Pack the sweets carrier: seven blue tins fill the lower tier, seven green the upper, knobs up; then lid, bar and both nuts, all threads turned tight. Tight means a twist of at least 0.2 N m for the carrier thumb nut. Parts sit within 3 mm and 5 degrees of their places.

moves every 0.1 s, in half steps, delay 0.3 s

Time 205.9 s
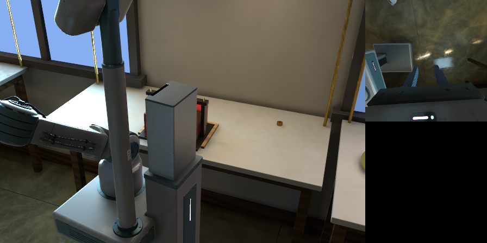C530 R339687526499600501410499543042e397620459

B448500492
B441500493
B438501494
B438501494
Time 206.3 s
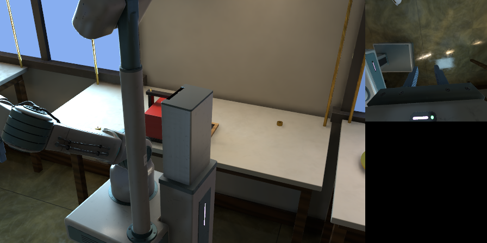C530 R351687517499600501409499542042e408620453

R500500502 B442501495
B448501496
B458501496
B469501497
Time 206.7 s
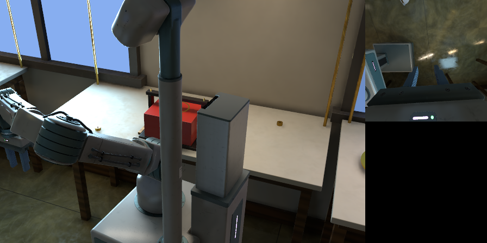C530 R375687505499600501410499543042e431620440

B483501498
B495501498
B502501493
B504501485
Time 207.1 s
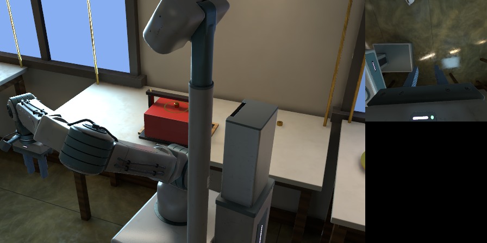C530 R390687497499600501410499543042e447620431

B505501474
R500500502 B506501463
B508501453
B510501445
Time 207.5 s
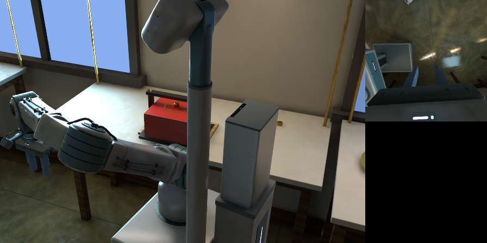C530 R390687502499600501412499547042e447620433

R500500502 B511500439
B511500432
R502500502 B512500426
B513500422
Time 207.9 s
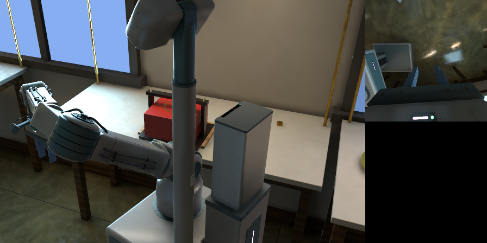C530 R391687522499600501419499559042e438620444

B514500418
B514500416
B514500415
B514500416
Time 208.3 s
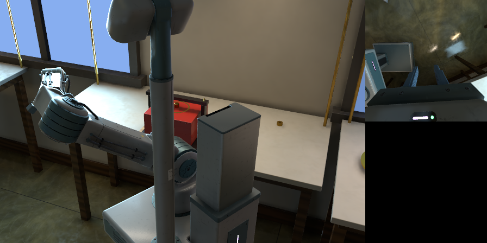C530 R398687550500600501434499575042e427619463

B514500418
B514500421
B513500426
B511500431
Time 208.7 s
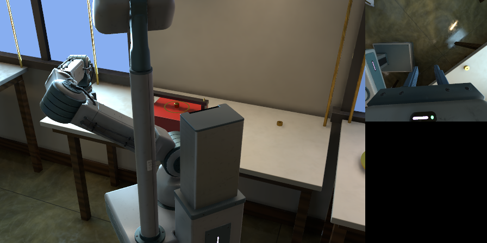C530 R413687579500600501454499589042e420619488

B510500438
B509500447
B508500457
B506500466
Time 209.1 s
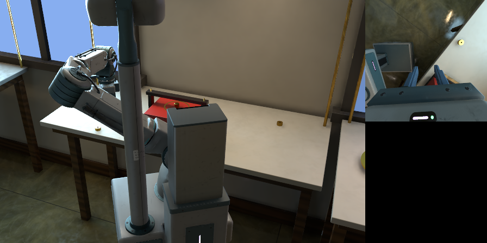C530 R431687601500600501473499596042e419619511

R498500498 B504500476
B503500486
hold
hold
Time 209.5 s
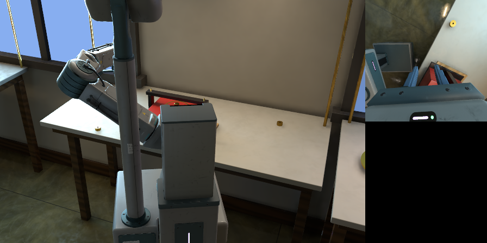C530 R443687612500600501485499599042e421619525

hold
hold
hold
R496484502 B500500500
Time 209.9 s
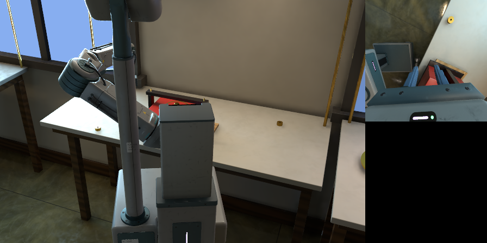C530 R445687613500600501487499599042e422620528

R487474507500496500500
R465496522500472500500
R444526536500442500500
R435542541500420500500e500508536
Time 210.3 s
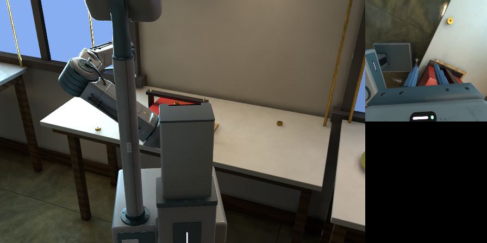C530 R444685613500600501486499599042e422619527

R440544538500408500500e500508536
R444544534500404500500e504506537
R448542533500404502500e506506537
R450540531500402502500e504508537
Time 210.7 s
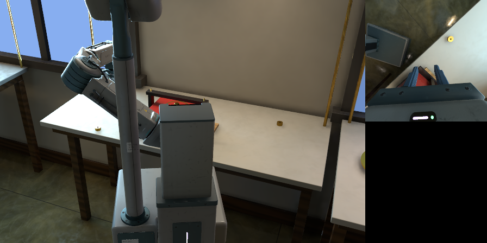C530 R433691621501600501443500582042e423619532

R451542529502402502500e504510537
R450544531502404500500e502516538
R448546533500404500500e501522544
R444552534500408502500e497532548
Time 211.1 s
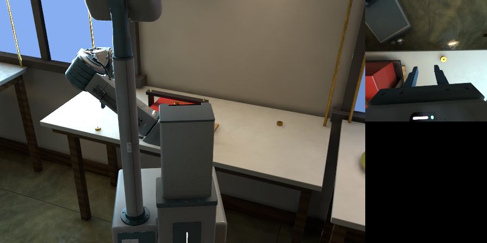C530 R421700628501600500403500523042e424621541

R446558535500418502500
R461554524502446500500
R478542514502474500500
R492524503
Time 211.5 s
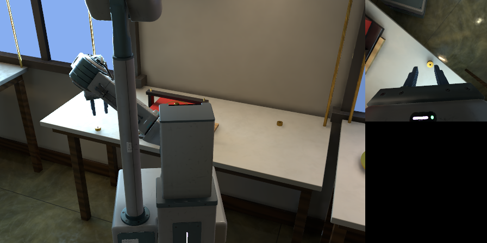C530 R410711635500600500411500455042e424626550

hold
hold
R500498500
R502502502
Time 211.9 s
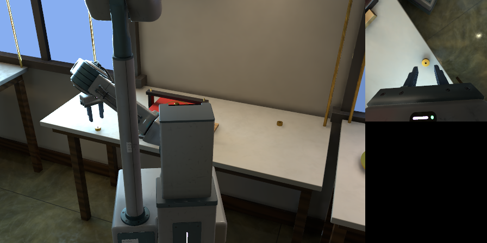C530 R405719638501600501421501439042e423632556

R502512502
R502526500
R502536500
R502542502
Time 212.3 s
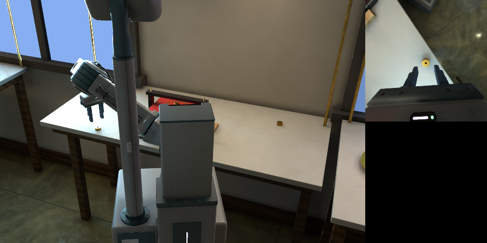C530 R406719638501600501421501439042e423632556

R502540502e491524507
R500534500e492520503
R500522498e496512502
R502512500e498506502
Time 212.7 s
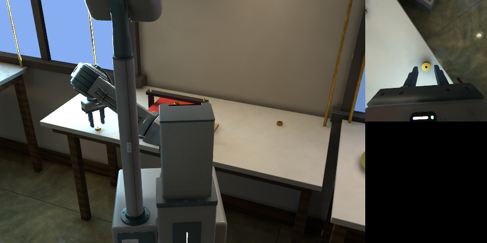C530 R406727638501600501421501439042e422635557

hold
hold
R500500500
hold
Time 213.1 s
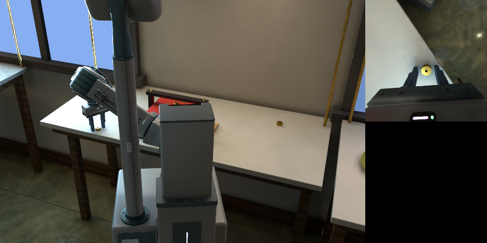C530 R406732638501600501421501439042e421638558

R500500500500500502460
R500500500500500502460
R500500500500500500460
hold
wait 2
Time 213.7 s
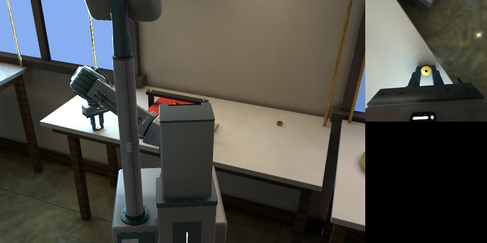C530 R406732638500600501421500439026e421638558

R502476500500498500500
R506450501500490500500
R518432500500460500500
R530432501500428500500e530446499
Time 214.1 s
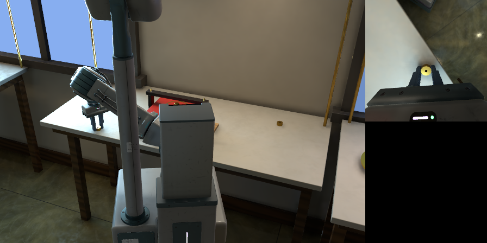C530 R406731638500600501421501439025e421638558

R536438504498412500500e534448502
R538446504498406500500e538450506
R538454504500404500500e542450506
R540460504500406500500e544454507
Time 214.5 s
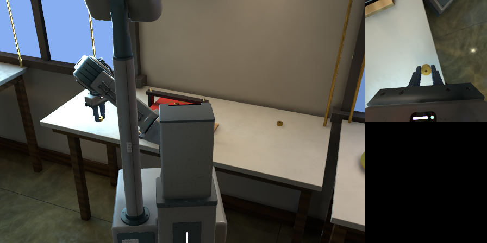C530 R410718639500600501449501414025e425629557

R540462504500406500500e544456507
R540462504500406500500e544458507
R542460504500406500500e548458507
R546460505500406500500e550458505
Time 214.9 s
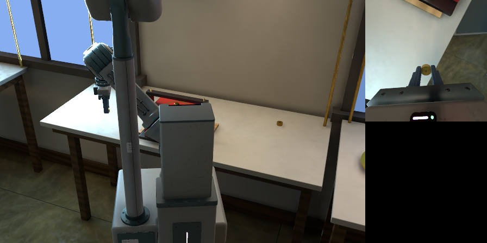C530 R419708639500600500517500402025e434618558

R554458506500406500500e554458504
R564450507500410500500e558458502
R582438509500438500500e561456496
R597426510500472500500e561458490
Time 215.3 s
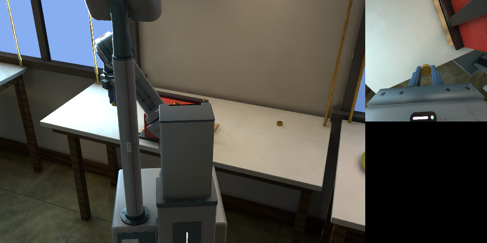C530 R428700640501600500577500437025e444609560

R608424509500490500500e559462490
R610430510e555468492
R598452508e545478497
R578480508e530488503
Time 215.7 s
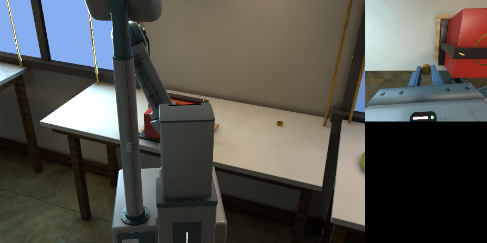C530 R447686642501600500595500470025e457600559

R546510505
R520526502
R504522500
hold
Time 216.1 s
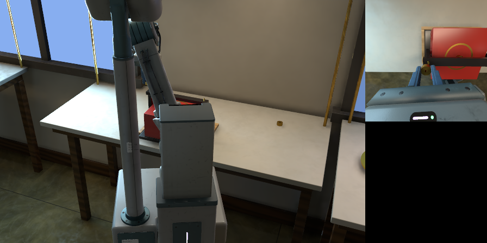C530 R466678643500600500596500471025e467595558

hold
hold
R500502500
R498506500
R498510500
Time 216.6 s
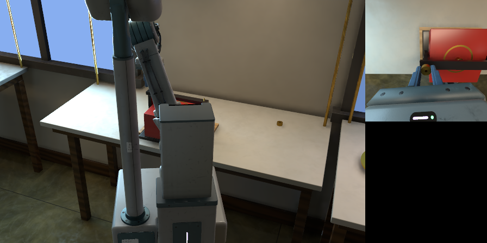C530 R467681643501600500596499471025e467595559

R498510500
R500510500
R500510500
R500510500
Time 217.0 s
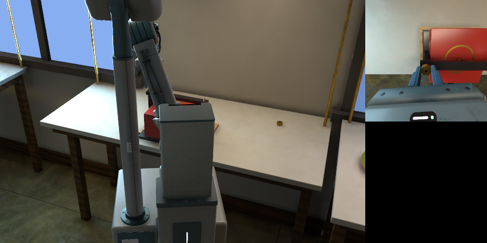C530 R467683643501600500596499471025e467595560

hold
hold
R500500500500506500500
R500500500500544500500
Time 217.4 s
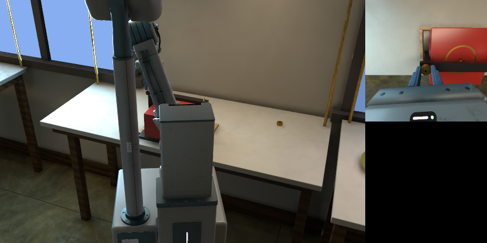C530 R467685643501600500596499471025e467596560

R500502500500584500500e474510495
R500502500500600500500
R500502500500604500500e466514496
R500502500500604500500
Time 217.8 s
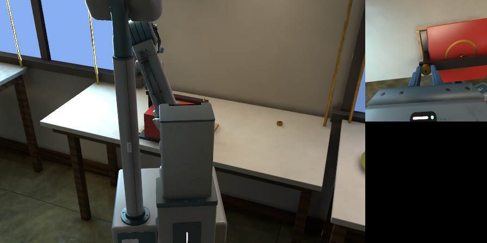C530 R467685643501600500587499450025e466596560

R498502500500604500500e464518496
R498502500500604500500
R498502500500606500500
R500502500500606500500e462522498
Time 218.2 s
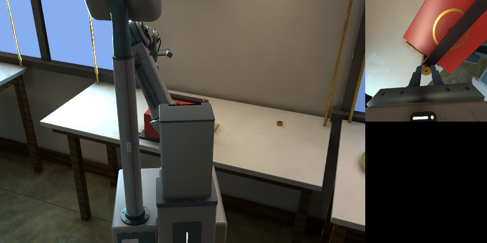C530 R467685643500600500527500404025e459599560

R500502500500604500500
R498502500500604498500e462528500
R498502500500600500500
R498502500500574500500e472524501
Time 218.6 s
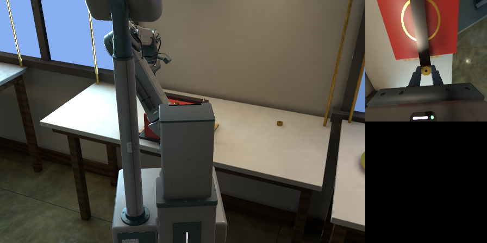C530 R467685643500600500450500413025e452603559

R498502500500548500500
R498502500500538500500
R498502500500536500500
R498502500500534500500
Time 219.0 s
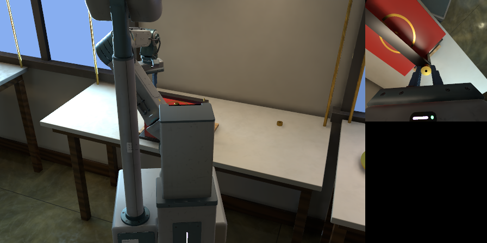C530 R467685643501600501409501460025e445608559

R498502500500538500500e484514502
R498502500500562500500
R498502500500588500500e471532505
R498502500500602500500
